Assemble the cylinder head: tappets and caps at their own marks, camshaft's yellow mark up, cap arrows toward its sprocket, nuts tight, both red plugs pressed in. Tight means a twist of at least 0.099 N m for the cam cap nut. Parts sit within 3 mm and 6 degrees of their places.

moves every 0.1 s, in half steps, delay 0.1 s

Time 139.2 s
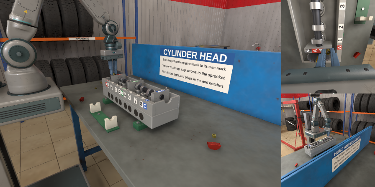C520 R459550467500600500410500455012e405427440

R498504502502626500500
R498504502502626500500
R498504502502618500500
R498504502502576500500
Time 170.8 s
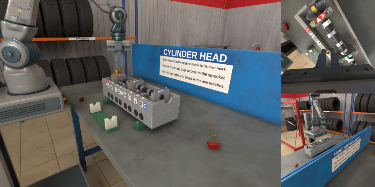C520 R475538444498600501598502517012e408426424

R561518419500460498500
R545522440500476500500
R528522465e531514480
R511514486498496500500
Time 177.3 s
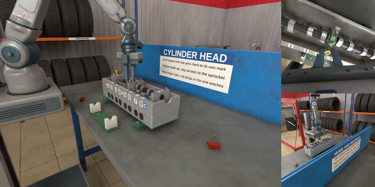C520 R485550431500600500596500472021e420431422

R500500500498380500500
R500500500498380500500
R500500500500378500500
R500500500500378500500
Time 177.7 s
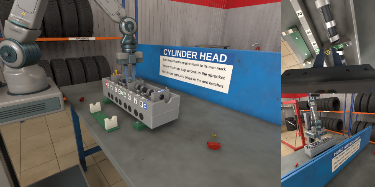C520 R485550431501600500583499555021e421432416

R500500500500386500479
R500500500500428500500
R500500500500472500500
hold
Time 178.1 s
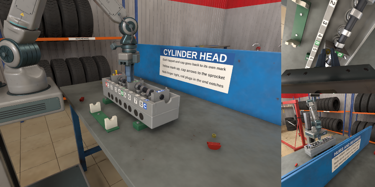C520 R485550431500600501542499591012e421433412

R500500500500508500500
R500500500500550500500
R500500500500594500500
R500500500500616500500
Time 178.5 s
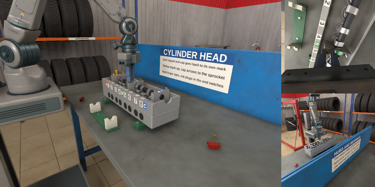C520 R485550431500600500577500564012e421432415

R502500500500620500500
R502500502502622500500
R502500502502622498500
R502500502500620498500
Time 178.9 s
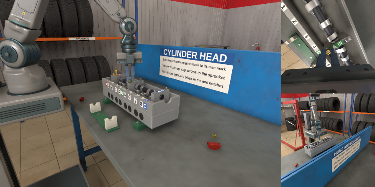C520 R485550431500600500598500482012e420432421

R502500500500620500500
R502500500502622500500
R502500500502622498500
R502500500500622498500
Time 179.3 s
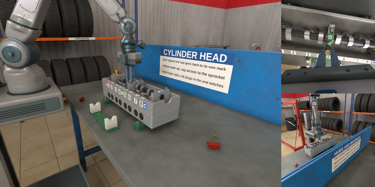C520 R485550431500600500559500419012e420432427

R502500500500620500500
R502500500502620500500
R502500500502622500500
R502500500500622500500
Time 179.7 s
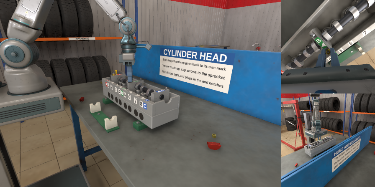C520 R485550431499600500465499406012e419432433

R502502500500622500500
R502502500500622500500
R502502500500622500500
R502502500502620500500
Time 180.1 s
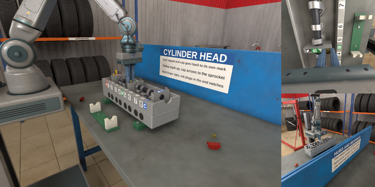C520 R485550431499600500406499466012e419433440

R502502500500620498500
R500502500500622500500
R500502500500622500500
R500502500500622500500e499516547
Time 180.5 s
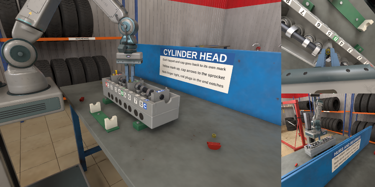C520 R485550431499600500409499541012e419435447

R500502500500612500500
R500502500500572500500
R500502500500528500500
hold
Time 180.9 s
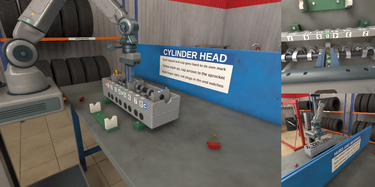C520 R485550431500600500443500582012e419438454

hold
R500502500500500500510
R500502500500500500509
R500500500500492500500
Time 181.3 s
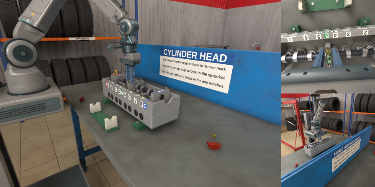C520 R485550431500600500443500582022e419438454

R498500500500450500500
R500500500500406500500
R500500498500384500500
R500498500500380500500
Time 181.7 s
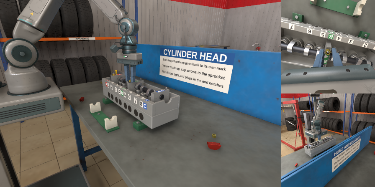C520 R485550431499600500409499540021e419436448

R500498500500378500500
R500500500500378500500
R500500498500380500500
R500500500500380500500
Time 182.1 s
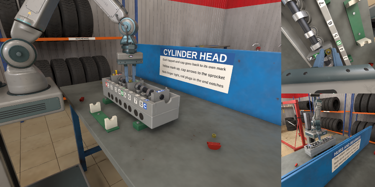C520 R485550431499600500410499456021e420434440

R500498500500378500500
R500500500498378500500
R500500500498380500500
R500500500500380500500
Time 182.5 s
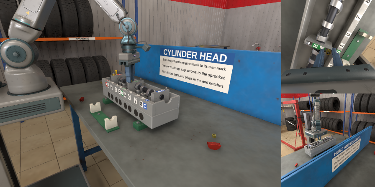C520 R485550431500600499476499403021e420432434

R500498500500378500500
R500500498500378500500
R500500500500380500500
R500500500498380500500
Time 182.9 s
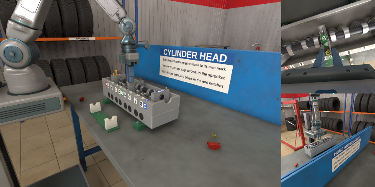C520 R485550431500600500559500419021e420432427

R500500500498378500500
R500500500500378500500
R500500500500380500500
R500500500498380500500
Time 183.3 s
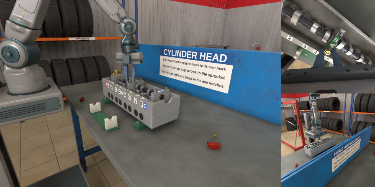C520 R485550431500600500600500493021e420432421

R500500500498378500500
R500500500500378500500
R500500498500380500500
R500500500500388500479
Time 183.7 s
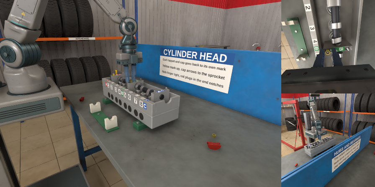C520 R485550431500600500562500579021e421432415

R500500502500428500500
R500500500500470500500
hold
R500500500500508500500
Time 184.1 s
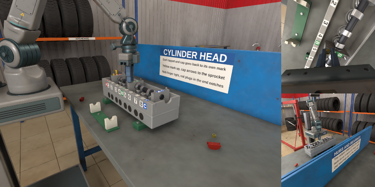C520 R485550431500600501542500591012e422433412

R500500500500550500500
R500500500500594500500
R502500500500616500500
R502500500500620500500
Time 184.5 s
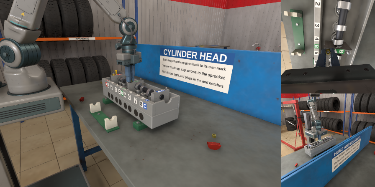C520 R485550431500600500583500555012e421432417

R502500500502622498500
R502500500502622498500
R502500500500622500500
R502500500500622500500
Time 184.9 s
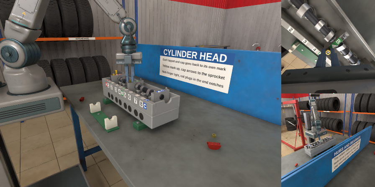C520 R485550431500600500596500471012e420432423

R502500500502622500500
R502500500502620500500
R502500500500620498500
R502500500500622500500
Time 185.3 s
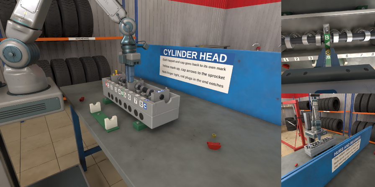C520 R485550431500600499530499405012e420432429

R502500500502622500500
R502500500502622500500
R502500500500622498500
R502500500500620498500
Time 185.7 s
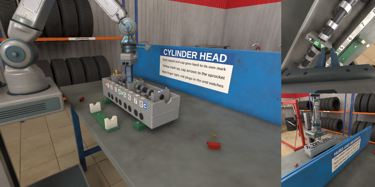C520 R485550431499600499455499411012e420433435

R502500500502620500500
R502500500502622500500
R502502500500622500500
R502502500500622500500
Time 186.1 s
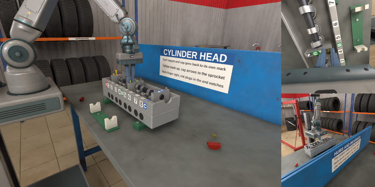C520 R485550431499600500403499477012e420434442

R500502500500620500500
R500502500500620500500
R500502500500622500500
R500502500500614500500
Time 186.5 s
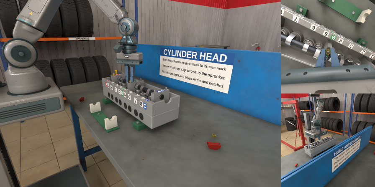C520 R485550431499600500427499568012e419436450

R500502500500572500500
R500502500500528500500
hold
hold
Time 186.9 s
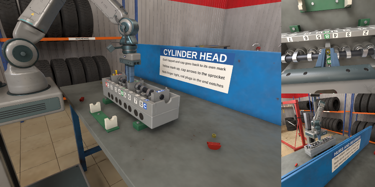C520 R485550431500600500443499582012e419438453

R500502500500500500510
R500502500500500500509
hold
hold
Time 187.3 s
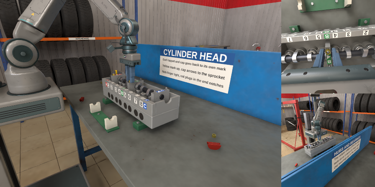C520 R485551431499600500443499582021e419438453

R500498500500492500500
R500500500500450500500
R500500500500406500500
R498500498500384500500
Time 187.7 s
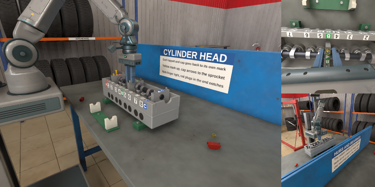C520 R485551431499600500419499559021e419436450

R500498500500380500500
R500498500500378500500
R500498500500378500500
R500500498500380498500
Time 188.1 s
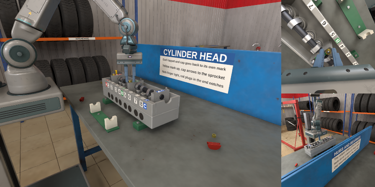C520 R485550431499600500406499466021e420434442

R500500500500380498500
R500500500498378500500
R500500500498378500500
R502500500498380500500
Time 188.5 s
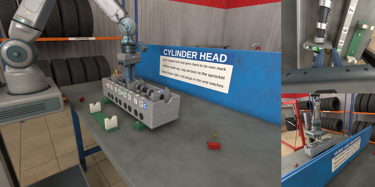C520 R485551431500600499456499410021e420433435

R500498500500380500500
R500500500500378500500
R500500500498378500500
R500500500498380500500
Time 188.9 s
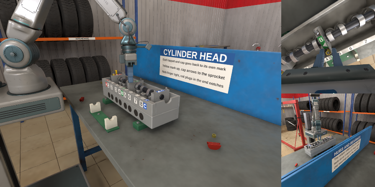C520 R485550431501600499550499413021e420432428

R500500500498380500500
R500500498500380500500
R500500500500378500500
R500500500498378500500
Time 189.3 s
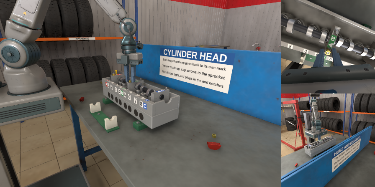C520 R485550431501600500596500472021e420432422

R500500500498378500500
R500500500498380500500
R500500500500380500500
R498500500500378500500
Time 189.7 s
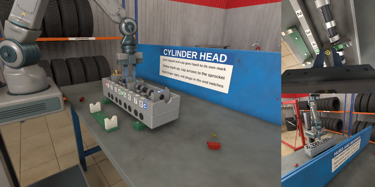C520 R485551431501600500583499555021e421432416

R500500500498386500479
R500500500498428500500
R500500500500472500500
hold
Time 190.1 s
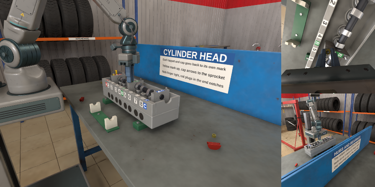C520 R485551431500600500542500591012e422433412

R500500500500508500500
R500500500500550500500
R500500500502594500500
R502500500502616500500
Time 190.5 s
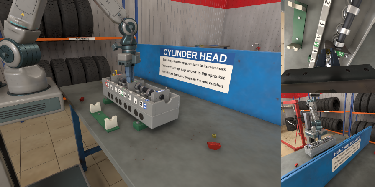C520 R485551431500600500570500572012e421432414

R502500500502620500500
R502500500500622500500
R502500500500622500500
R502500500500622498500
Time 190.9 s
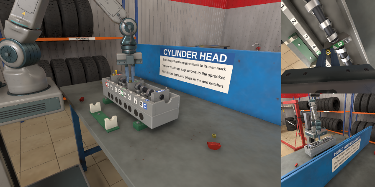C520 R485551431500600500600500493012e421432421

R502500500502622498500
R502500500502622498500
R502500500502620500500
R502500500500620500500
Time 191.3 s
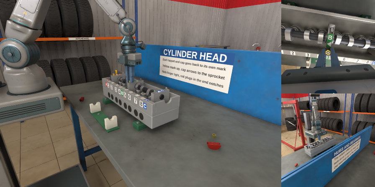C520 R485551431500600500559500419012e420432427

R502500500500622500500
R502500500500622500500
R502500500502622500500
R502500500502622500500
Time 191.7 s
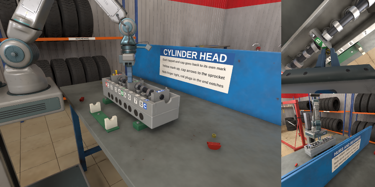C520 R485551431499600500465499406012e420432433

R502500500500622500500
R502500500500622500500
R502500500500620500500
R502500500500620500500e500510541
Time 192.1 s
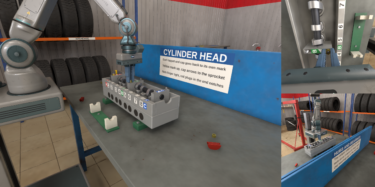C520 R485551431499600500410499456012e420434440

R502502500500622500500
R500502500500622500500
R500502500500622500500
R500502500500620500500
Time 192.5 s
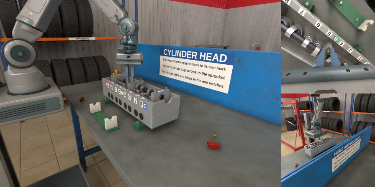C520 R485551431499600500409499541012e419436448

R500502500500612500500
R500502500500574500500
hold
hold
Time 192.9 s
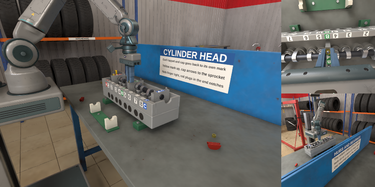C520 R485551431499600500443499582012e419438454

hold
R500502500500500500510
R500502500500500500509
hold
hold
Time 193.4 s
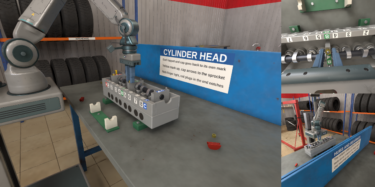C520 R485551431499600500443499582021e420438454

R500498500500474500500
R500500500500426500500
R500500498500392498500
R498500498500380500500
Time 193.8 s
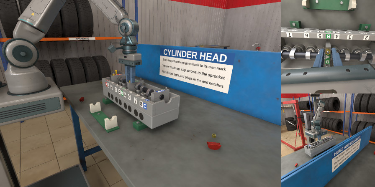C520 R485551431499600500419499559021e420436449

R500498500500380500500
R500498502500378500500
R500498500500378500500
R500500500498380500500
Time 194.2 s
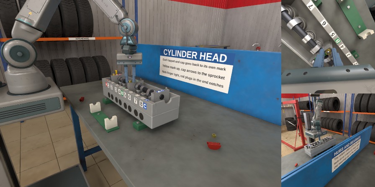C520 R485551431499600500403499476021e420434441

R502500500498380500500
R500500500500378500500
R500500498500378500500
R500500498500380500500
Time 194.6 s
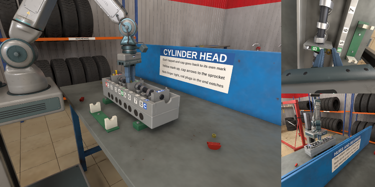C520 R485551431500600500456499410021e420433434

R500498500500380500500
R500498500498380500500
R500500500498378500500
R500500502500378500500
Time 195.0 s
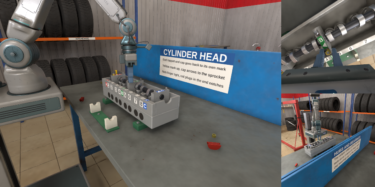C520 R485551431500600499540499408021e420432428

R500500500500380500500
R500500498498380500500
R500500500498378500500
R500500502500378500500
